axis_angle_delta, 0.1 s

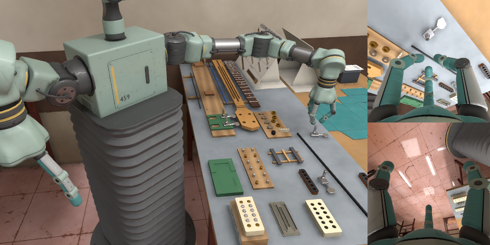R 376 -395 338, 0 0 -100, 0 100 0, 142, tips 0 -82 147, 71 41 147, -71 41 147. L 482 577 103, 0 0 -100, 84 54 0, 24, tips 0 20 146, 17 -10 146, -18 -10 147. Base. Camera 825 -435 709, -63 56 -55, 68 74 -2

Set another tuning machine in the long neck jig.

right position: 0.0 0.0 0.0; rotation: -0.78 0.62 -0.04 0.1
left position: -0.4 3.4 -2.5; rotation: 0.01 0.01 1.00 2.8; gripper: 2.4; thumb: 0.0 -0.1 0.0; index: 0.0 0.0 0.0; middle: 0.1 0.0 0.0
base: 0.0 0.0 0.0
